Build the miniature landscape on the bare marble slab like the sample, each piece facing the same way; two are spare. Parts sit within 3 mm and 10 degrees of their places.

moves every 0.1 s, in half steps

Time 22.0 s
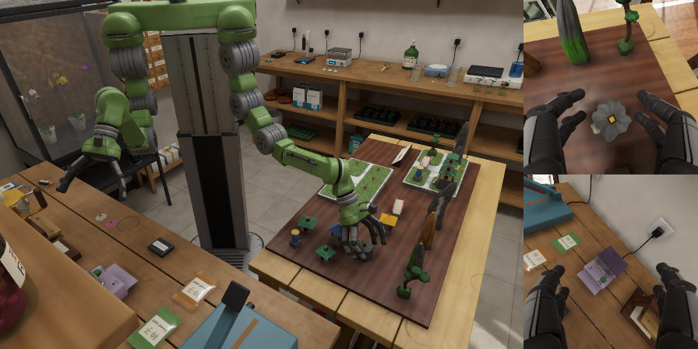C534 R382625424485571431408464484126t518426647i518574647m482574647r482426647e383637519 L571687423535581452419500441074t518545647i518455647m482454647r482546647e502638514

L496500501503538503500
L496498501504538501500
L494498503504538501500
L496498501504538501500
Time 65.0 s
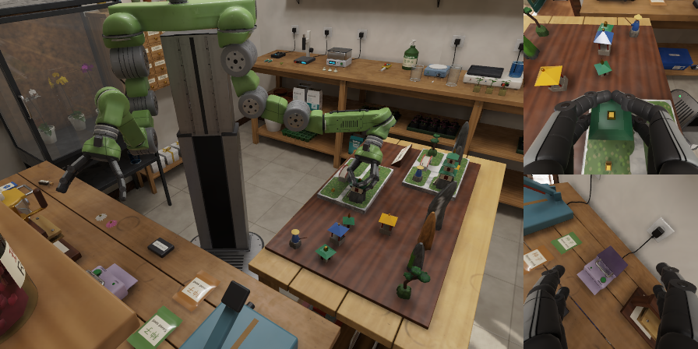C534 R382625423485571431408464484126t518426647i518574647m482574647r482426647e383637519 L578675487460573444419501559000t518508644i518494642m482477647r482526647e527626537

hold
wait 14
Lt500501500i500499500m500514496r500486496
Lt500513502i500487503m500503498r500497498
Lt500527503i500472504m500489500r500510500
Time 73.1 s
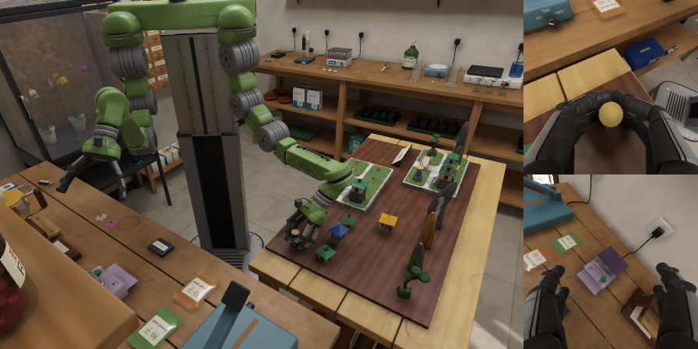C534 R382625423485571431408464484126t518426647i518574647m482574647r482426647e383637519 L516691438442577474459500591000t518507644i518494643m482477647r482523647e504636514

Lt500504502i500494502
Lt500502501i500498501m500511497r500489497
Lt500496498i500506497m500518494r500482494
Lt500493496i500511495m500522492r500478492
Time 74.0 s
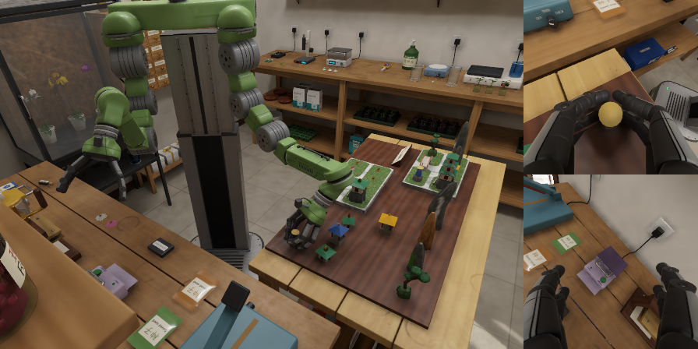C534 R382625423485571431408464484126t518426647i518574647m482574647r482426647e383637519 L516690438441577474459500591004t518510645i518490645m482477648r482523647e504636514

L497482503t500497498i500503498m500516495r500484495
L499472504500498500500t500492496i500511495m500522492r500478492
L511468520500488500500t500493497
L528466543500474500500i500506497
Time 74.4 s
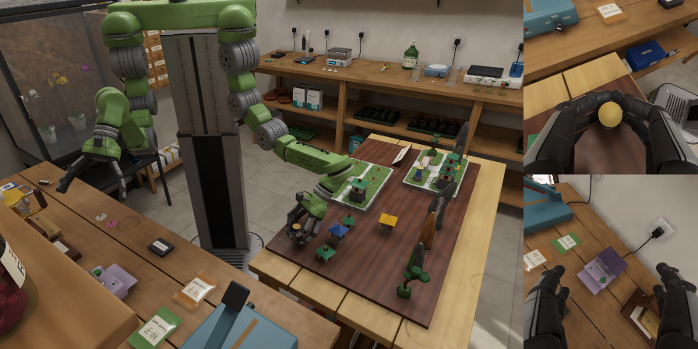C534 R382625423485571431408464484126t518426647i518574647m482574647r482426647e383637519 L518685440443577470453500588000t518506643i518494643m482477647r482522647e503635516

L540472564500462500500t500503502i500496502m500511497r500489497
L546476576500454500500t500505502i500494503m500509498r500491498
L546482576500450500500i500495502
L543486570500450500500t500498499i500503498m500516495r500484495
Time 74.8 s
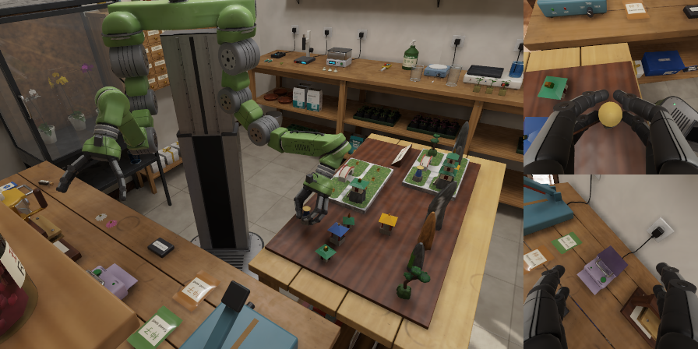C534 R382625424485571431408464484126t518426647i518574647m482574647r482426647e383637519 L528680455457577452426501567005t518511645i518489645m482477648r482523648e495638532

L543488567500452500500t500492497i500511495m500522492r500478492
L543488564500452500500
L543490564500450500500i500506497
L540490564500450500500t500503501i500496502m500511497r500489497
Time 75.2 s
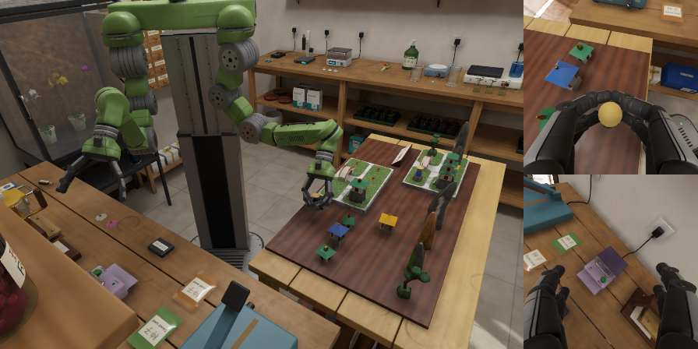C534 R382625423485571431408464484126t518426647i518574647m482574647r482426647e383637519 L538678469478577440406500535000t518506644i518494643m482477648r482522647e486640542

L540490564500450500500t500504501i500494502m500509497r500491497e456508529
L540490564500450500500t500504501e457506522
L542492566500450500500t500498499i500503499m500516495r500484495e459504518
L543492567501450499500t500493497i500510496m500522493r500479493e462500512
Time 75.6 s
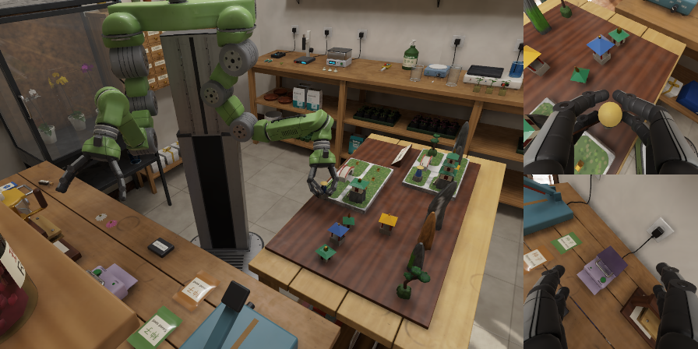C534 R382625424485571431408464484126t518426647i518574647m482574647r482426647e383637519 L548676483501576436400500498001t518508644i518491644m482477647r482523647e476641547

Re500498500 L543496567501452499500t500493497e466502508
L544498566500454500500m500521492
L542504560500460500500t500503502i500496502m500511497r500489497
L536508551501468499500t500504502i500494502m500509498r500491498
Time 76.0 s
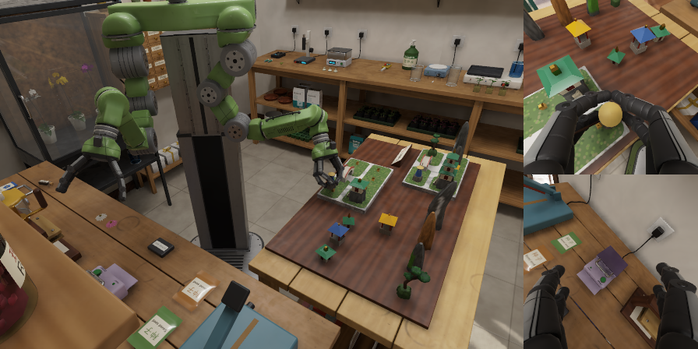C534 R382625424485571431408464484126t518426647i518574647m482574647r482426647e383637519 L557676495520577439405500469000t518507644i518493643m482477647r482523647e470641548

L524514536501476499500
L512516521501484499500t500498499i500503499m500516495r500484495
L504512513500490500500t500493496i500511495m500522492r500478492
L500504506500496500500t500493497
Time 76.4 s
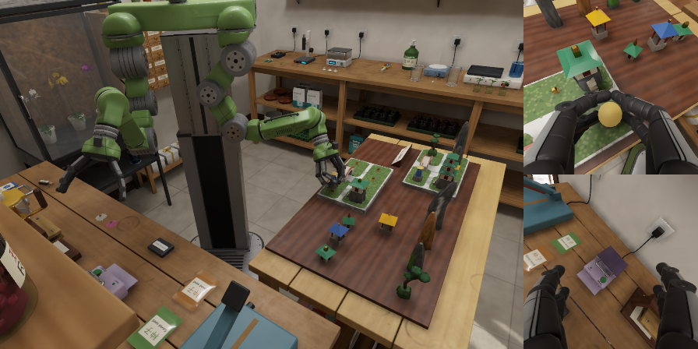C534 R382625423485571431408464484126t518426647i518574647m482574647r482426647e383637519 L561680501528577442410500456000t518507643i518494643m482477648r482522647e467642548

Lt500496498i500506497
Lt500503502i500496502m500511497r500490497
Lt500504502i500494503m500509498r500491498
Li500495502m500509497
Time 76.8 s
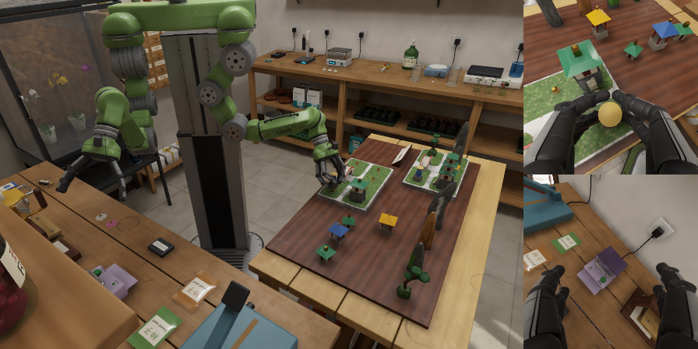C534 R382625424485571431408464484126t518426647i518574647m482574647r482426647e383637519 L561680501528577443410500456003t518509645i518490645m482477648r482523648e467642548

Lt500500499i500501499m500513496r500487496
L501500501t500494497i500508496m500520493r500480493
L501502501t500493497i500510495m500522492r500478492
L499506501
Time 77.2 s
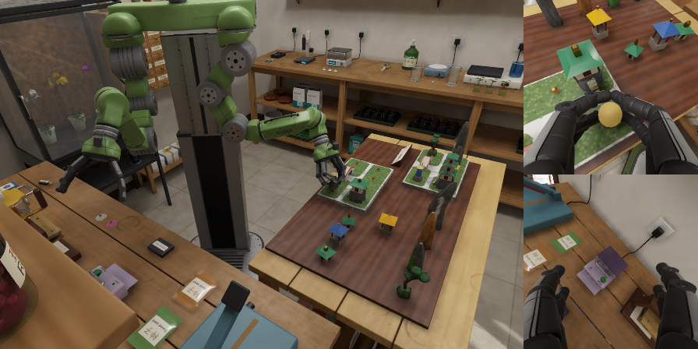C534 R382625423485571431408464484126t518426647i518574647m482574647r482426647e383637519 L561680500528577443410501457000t518506643i518494642m482477647r482523647e468642548

L499510501t500499500i500501500m500516495r500484495
L499512501t500505502i500494503m500509498r500491498
L499510501
L500510503t500502501i500498501m500511497r500489497
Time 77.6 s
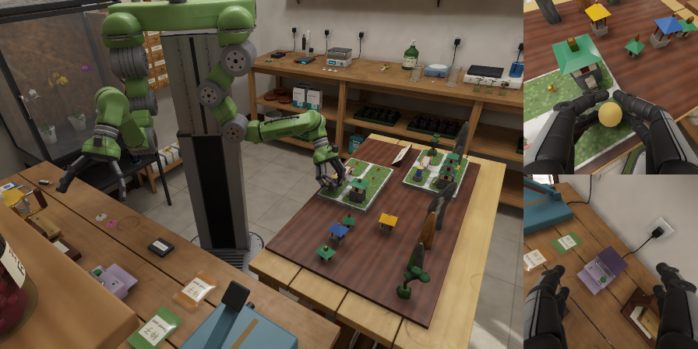C534 R382625423485571431408464484126t518426647i518574647m482574647r482426647e383637519 L561683500528577442410500457005t518510645i518489645m482477648r482523648e467642548

L500510503t500495498i500506497m500518494r500482494
L499510501t500492496i500511495m500522492r500478492
L499508501t500494497i500509496
L499508504t500497499i500505498m500521493r500480493
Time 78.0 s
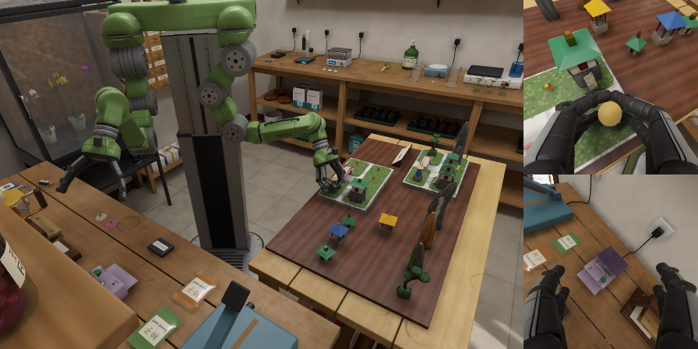C534 R382625423485571431408464484126t518426647i518574647m482574647r482426647e383637519 L561685500528577442410500457000t518506643i518494643m482477648r482522647e467643548

Lt500504502i500495502m500510497r500491497
L499500501t500504502i500494503m500509498r500491498
Lt500503501i500496502m500510497r500490497
Lt500497499i500504498m500516495r500484495
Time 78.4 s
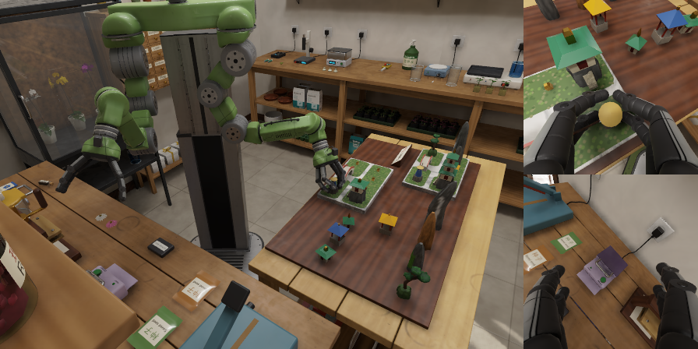C534 R382625423485571431408464484126t518426647i518574647m482574647r482426647e383637519 L561686500528577443410501457004t518510645i518489645m482477648r482523647e467643548

Lt500493496i500511495m500522492r500478492
hold
Lt500496498i500506497r500479492
Lt500503501i500498500m500514495r500486495
Lt500517503i500483503m500500498r500501498
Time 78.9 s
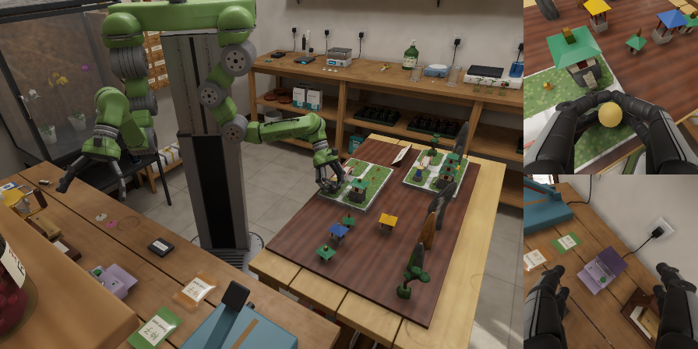C534 R382625423485571431408464484126t518426647i518574647m482574647r482426647e383637519 L561686500528577443410501457000t518507644i518494643m482477647r482522647e467643548

Lt500524503i500472504m500488499r500512499
L500498503t500524502i500473503m500486500r500514500
Li500483501m500488500r500513500
Lm500495500r500506500
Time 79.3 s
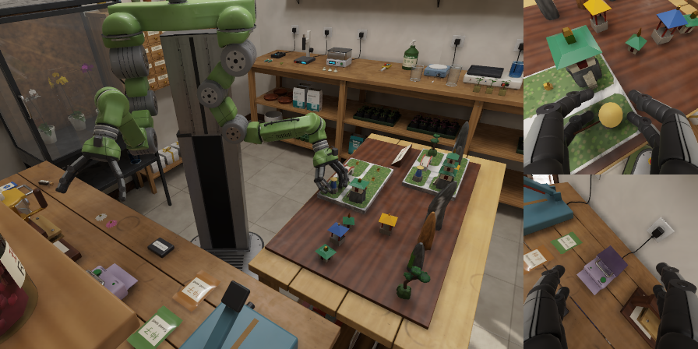C534 R382625423485571431408464484126t518426647i518574647m482574647r482426647e383637519 L561686500528577443410500457052t518534647i518466647m482465647r482535647e467643548

hold
Lt500501500
Lr500499500
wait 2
L497492508
L493486515
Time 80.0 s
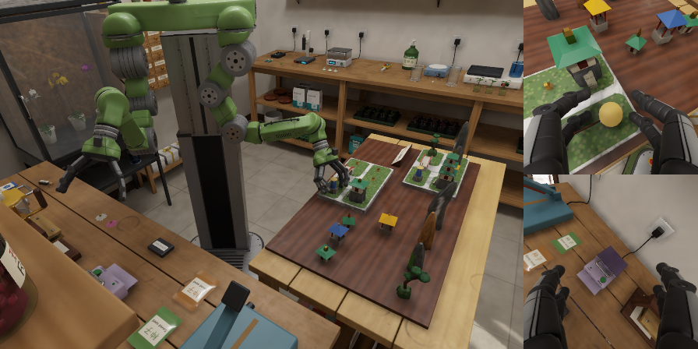C534 R382625423485571431408464484126t518426647i518574647m482574647r482426647e383637519 L561685501528577443410501457056t518536647i518464646m482463647r482536646e467643548

L490478524
L487468530t500501500r500501500
L484446538
L477428536501504501500
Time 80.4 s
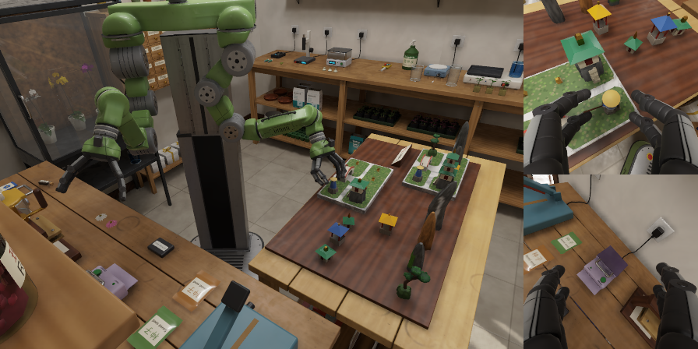C534 R382625423485571431408464484126t518426647i518574647m482574647r482426647e383637519 L558678507528577442410501456057t518537647i518464646m482463647r482537646e464640548

L462438495501518501500
L448460447501532501500
L443482419500540503500
L443496407500544503500
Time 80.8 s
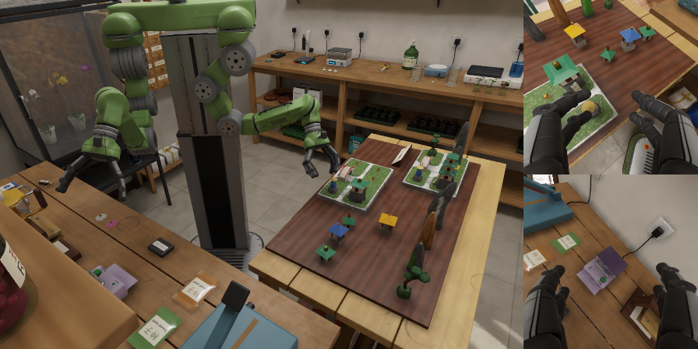C534 R382625424485571431408464484126t518426647i518574647m482574647r482426647e383637519 L548668498516578439403500475057t518537647i518464646m482463647r482537646e464637549

L448506403501548501500
L453506400500550500500
L463506396499550501500
L473508392499552501500
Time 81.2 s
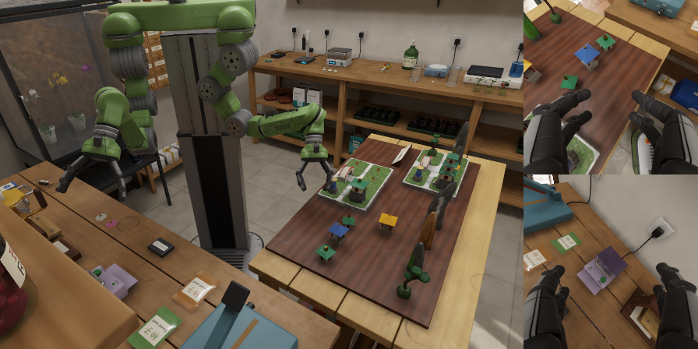C534 R382625424485571431408464484126t518426647i518574647m482574647r482426647e383637519 L538670477494578438401500510057t518537647i518464646m482463647r482537646e474638548

L486508388500552500500
L499508387500550500500
L510506387500550500500
L517506388500548500500
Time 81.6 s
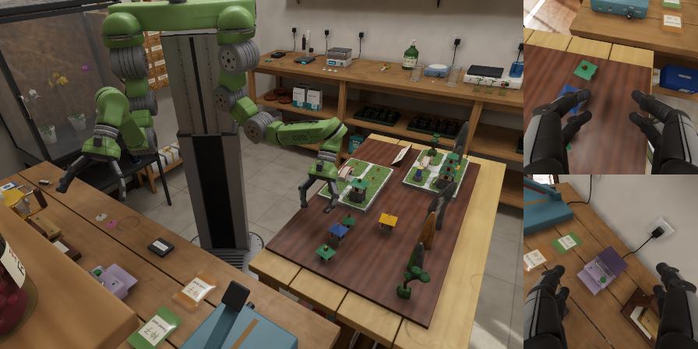C534 R382625423485571431408464484126t518426647i518574647m482574647r482426647e383637519 L536672456474579444409499542057t518537647i518464646m482463647r482537646e495635533

L520508391501544499500
L518512398500540497500
L515516415499532499500
L511518434499526499500
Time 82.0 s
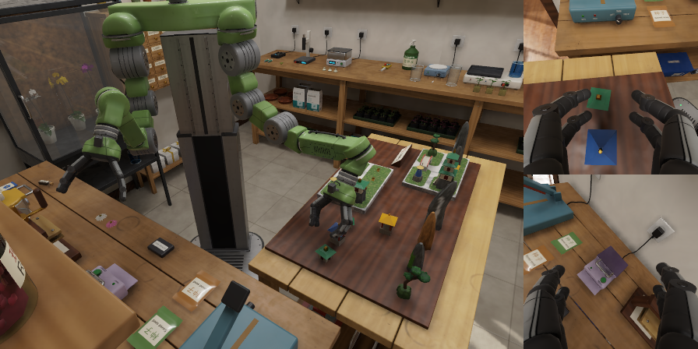C534 R382625423485571431408464484126t518426647i518574647m482574647r482426647e383637519 L540676431456579458429498571057t518537647i518464646m482463647r482537646e513627512

L506520458500518497500
L502522479500512497500
L499514493
L499502499
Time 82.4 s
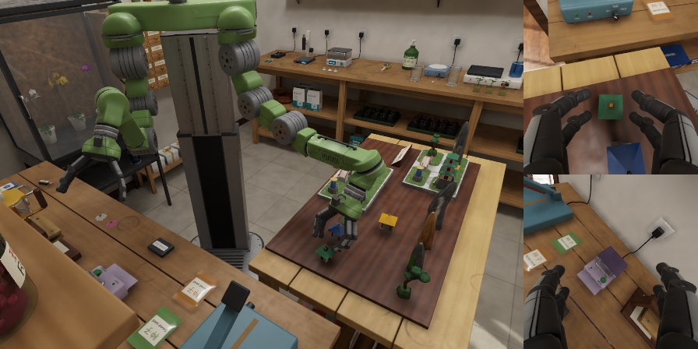C534 R382625423485571431408464484126t518426647i518574647m482574647r482426647e383637519 L542680425452580463437499578057t518537647i518464646m482463647r482537646e518623504

hold
hold
L493512498499500499500
L486526494497500497500
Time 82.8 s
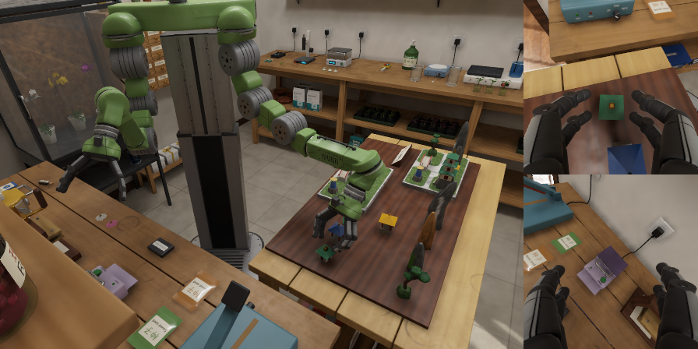C534 R382625424485571431408464484126t518426647i518574647m482574647r482426647e383637519 L542680425453580462437499578057t518537647i518464646m482463647r482537646e517623504

L482534493
L483536491
L487530493
L490522496t500497500i500503500m500503500r500497500
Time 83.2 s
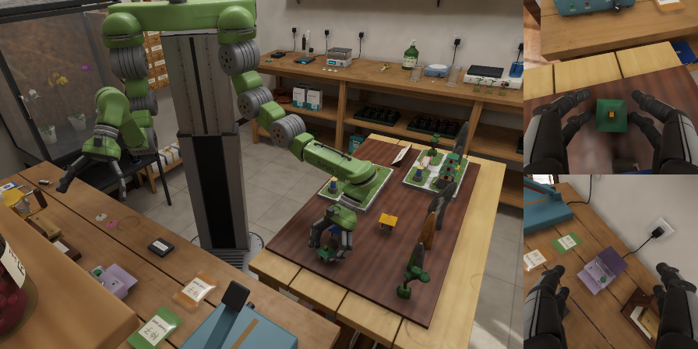C534 R382625423485571431408464484126t518426647i518574647m482574647r482426647e383637519 L538689423453580462437500578057t518537647i518464646m482463647r482537646e516626503

L493512498t500491500i500508500m500508500r500492500
L496504501t500488500i500512500m500512500r500488500
L497500503t500488500i500512500m500512500r500488500
Lt500487500i500512500m500512500r500488500
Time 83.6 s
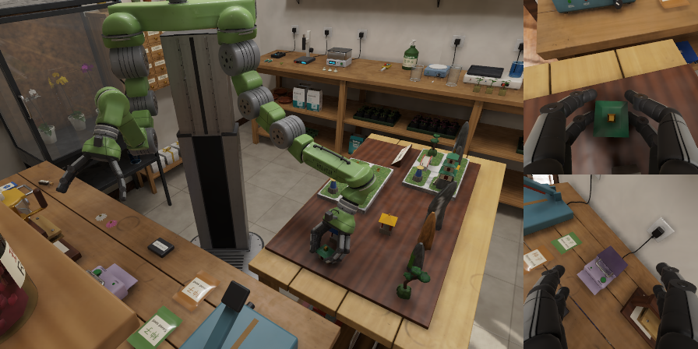C534 R382625424485571431408464484126t518426647i518574647m482574647r482426647e383637519 L537691422454580462437501578035t518525647i518474647m482474647r482527647e516626503

Lt500487500i500512500m500512500r500488500
Lt500489500i500512500m500512500r500488500
Lt500500499i500502499m500505498r500495498
Lt500500498i500503497m500509496r500490496
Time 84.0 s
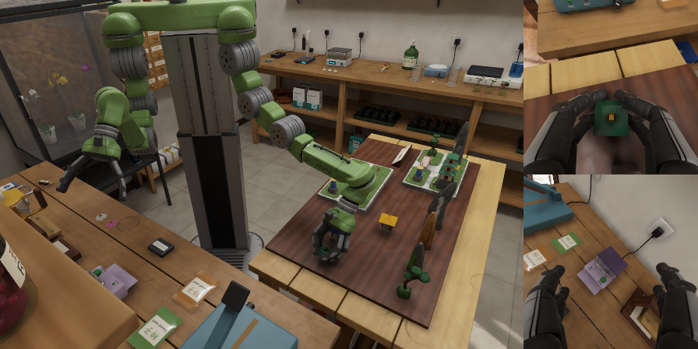C534 R382625424485571431408464484126t518426647i518574647m482574647r482426647e383637519 L538691422454580462437501578010t518513647i518486647m482480648r482523648e516626503

Lt500497497i500506496m500514494r500486494
hold
Lm500513495
hold
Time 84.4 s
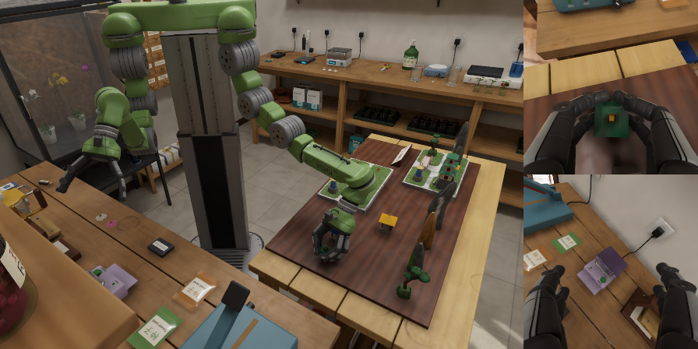C534 R382625423485571431408464484126t518426647i518574647m482574647r482426647e383637519 L537691422454580462437500578002t518510644i518492643m482480647r482522647e516626503

hold
hold
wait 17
L499492501
L499486501
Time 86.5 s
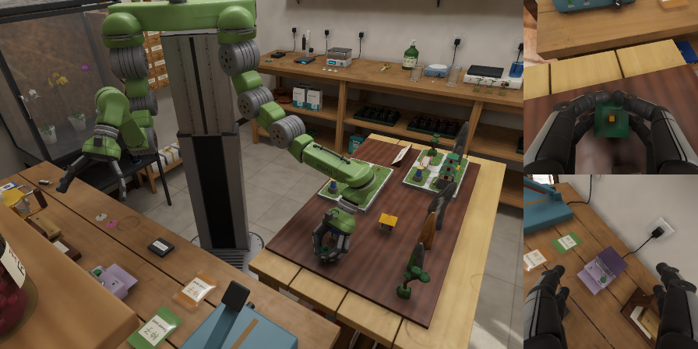C534 R382625423485571431408464484126t518426647i518574647m482574647r482426647e383637519 L537691422454580462437500578002t518510644i518492643m482480647r482522647e516626503

L497476503
L499464504
Re500498497 L501436510500498500500e497498508
L507412518500494500500
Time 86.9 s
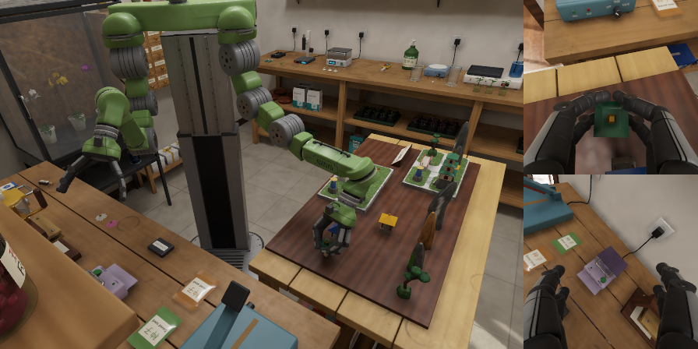C534 R382625423485571431408464484126t518426647i518574647m482574647r482426647e383637519 L538683423454580461436501577002t518510644i518492643m482480647r482522647e515626505

L519408537500492500500
L532414556500492500500
L541430571501492501500
L548444581501492501500
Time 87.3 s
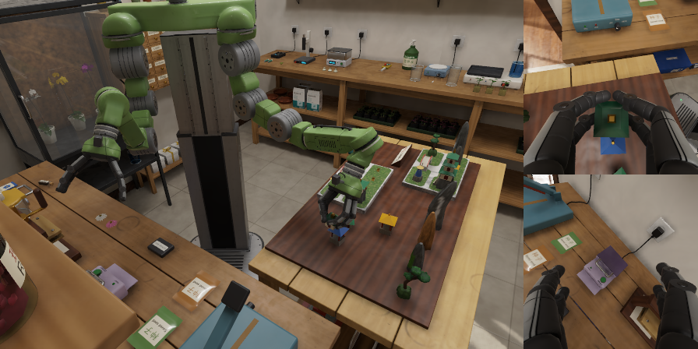C534 R382625423485571431408464484126t518426647i518574647m482574647r482426647e383637519 L543666431457580459432501573001t518510644i518492643m482480647r482522647e515623512

L554458587500492503500
Re500498497 L555470591500492503500e515494541
L555480594501492501500
L557486596501490499500
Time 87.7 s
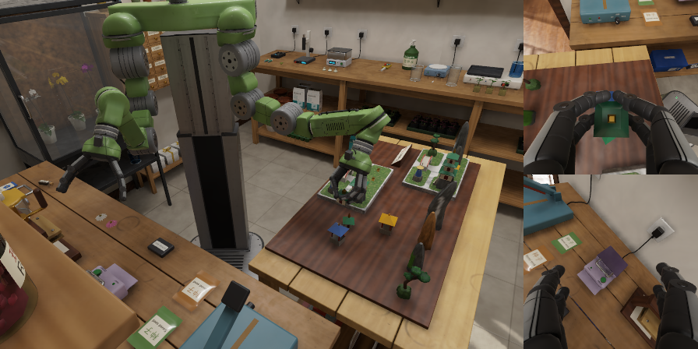C534 R382625423485571431408464484126t518426647i518574647m482574647r482426647e383637519 L556658452459580455427501568001t518510644i518492643m482480647r482522647e517621521

L558490597500490500500
L557492596501492501500
L555496591501492501500
L551500584500492500500
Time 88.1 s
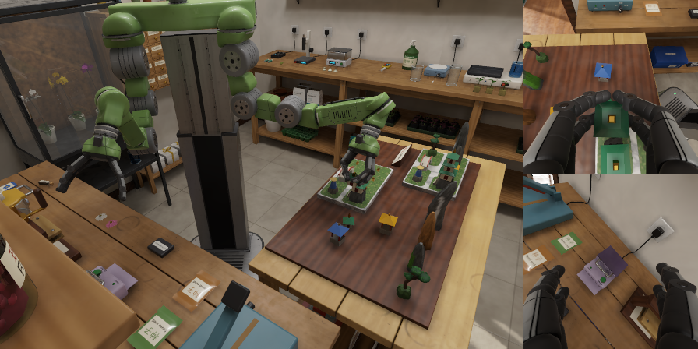C534 R382625424485571431408464484126t518426647i518574647m482574647r482426647e383637519 L567657470462580453423501563001t518510644i518492643m482480647r482522647e521618530

L543504573501494499500
L535508558501496499500
L523514541
L514516526500498500500
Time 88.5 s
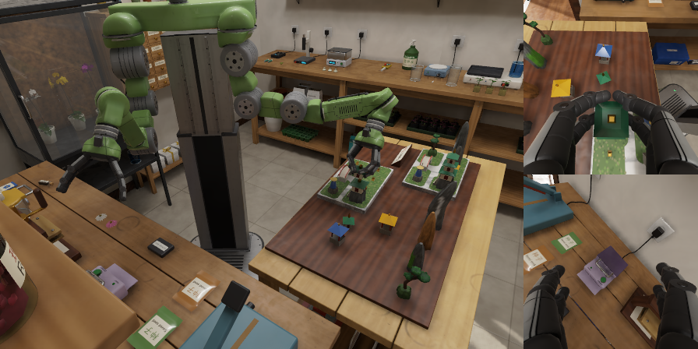C534 R382625424485571431408464484126t518426647i518574647m482574647r482426647e383637519 L577659485464580451420500560001t518510644i518492643m482480647r482522647e525617535

L504510513
hold
hold
hold
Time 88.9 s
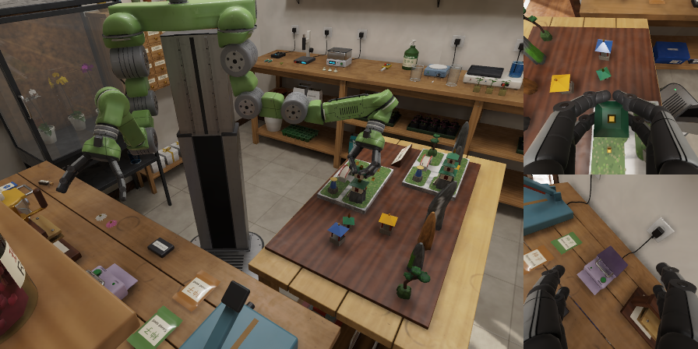C534 R382625423485571431408464484126t518426647i518574647m482574647r482426647e383637519 L578661486464580451420500559001t518510644i518492643m482480647r482522647e525618535

hold
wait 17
L497498503501500499500
L497502503503500497500
L497506503
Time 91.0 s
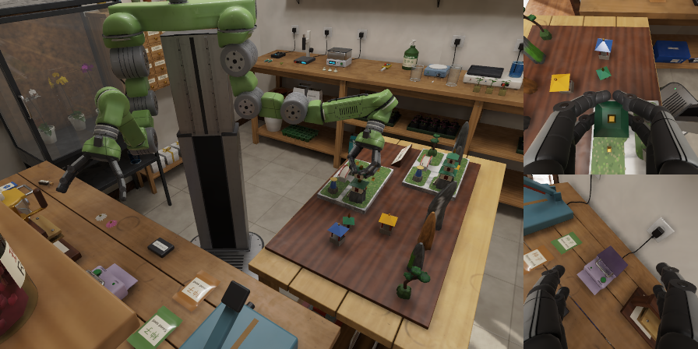C534 R382625423485571431408464484126t518426647i518574647m482574647r482426647e383637519 L578661486465580452420500559001t518510644i518492643m482480647r482522647e525618535

L497508503
L500508503
L500510503
L497510503
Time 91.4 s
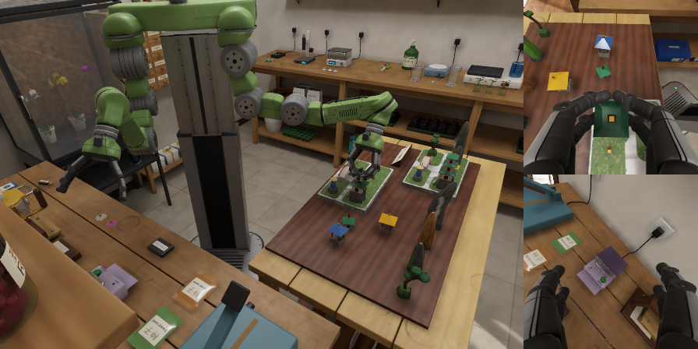C534 R382625423485571431408464484126t518426647i518574647m482574647r482426647e383637519 L578664486465581452420500559001t518510644i518492643m482480647r482522647e525620535

L497508503
L499508501
L499510501
L497508503
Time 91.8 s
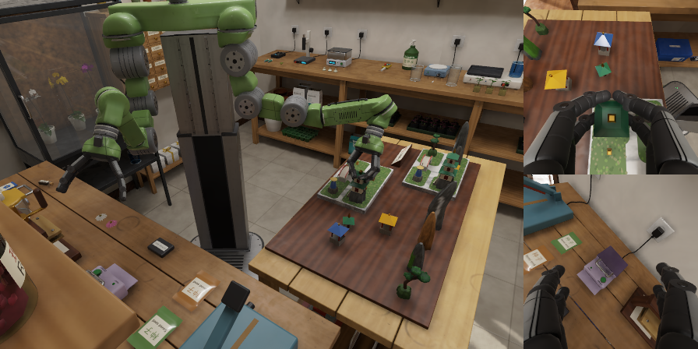C534 R382625424485571431408464484126t518426647i518574647m482574647r482426647e383637519 L578666486465581452420500559001t518510644i518492643m482480647r482522647e525621535

hold
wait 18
Lt500501500
Lt500505501i500495501m500508497r500491497
Lt500516502i500483503m500495499r500503499
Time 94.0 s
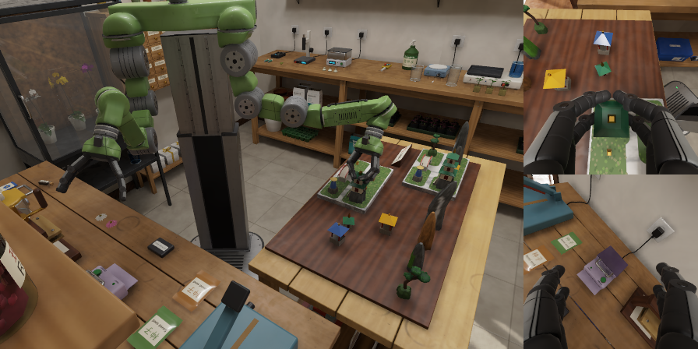C534 R382625423485571431408464484126t518426647i518574647m482574647r482426647e383637519 L578667486465581452420500559004t518511644i518491643m482480647r482522647e525621535

Lt500524503i500474504m500485500r500513500
Lt500521502i500476503m500484500r500515500
Li500485501m500487500
Lm500494500r500505500
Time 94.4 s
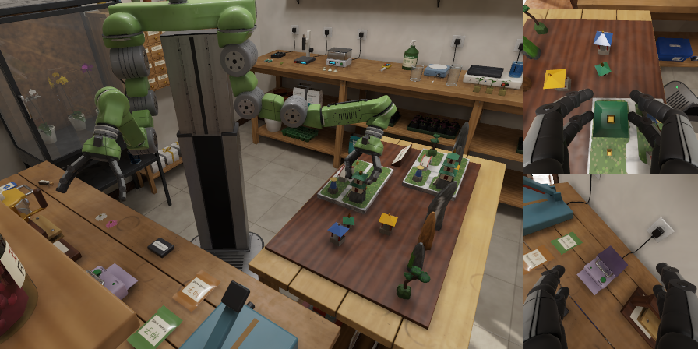C534 R382625423485571431408464484126t518426647i518574647m482574647r482426647e383637519 L578667486465581452420500559052t518535647i518467647m482467647r482534647e525621535

hold
hold
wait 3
L500490503
L501482507
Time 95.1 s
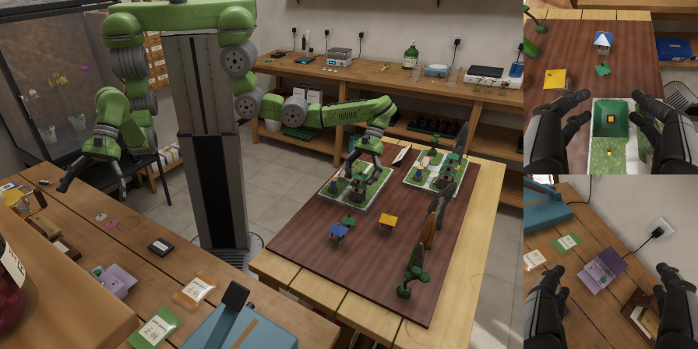C534 R382625423485571431408464484126t518426647i518574647m482574647r482426647e383637519 L578667486465581452420500559058t518537647i518463647m482463647r482537647e525621535

L506474511
L504468510t500501500i500499500m500499500r500501500
L493464493
L476466470499500501500
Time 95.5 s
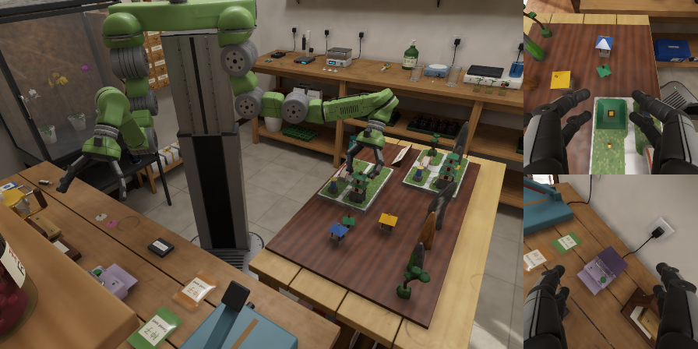C534 R382625424485571431408464484126t518426647i518574647m482574647r482426647e383637519 L579661488465581452419500559059t518538647i518463647m482463647r482537647e525617535

L458478446497502503500
L447492429497504503500
L444502423497504503500
L446504421494502503500
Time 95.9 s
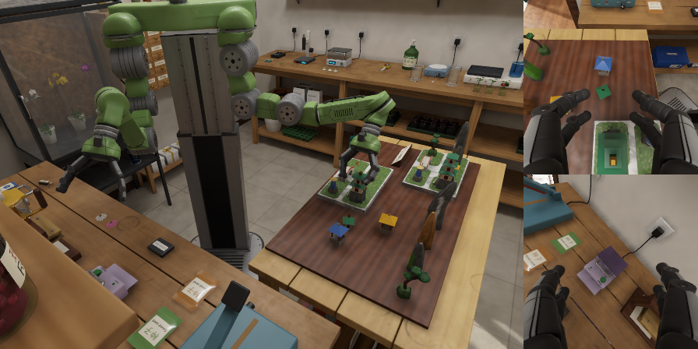C534 R382625423485571431408464484126t518426647i518574647m482574647r482426647e383637519 L569658472463579452421500561059t518538647i518462647m482462647r482537647e520618530

L449508427494502503500
L451510433
L457516444497502503500
L467520457497502503500
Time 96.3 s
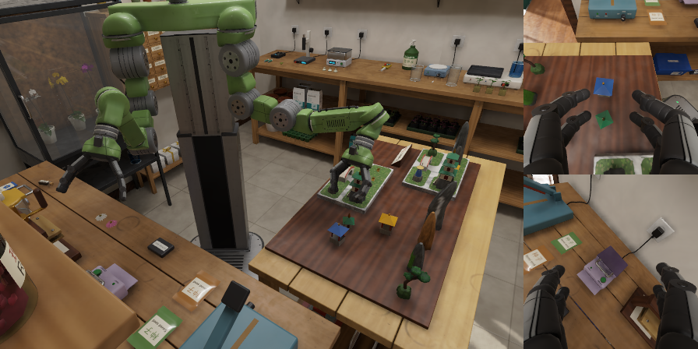C534 R382625423485571431408464484126t518426647i518574647m482574647r482426647e383637519 L559661457461578451422500562060t518538647i518462647m482462647r482537647e516621525

L479522473
L489522486497502500500
L494512497
L497502503
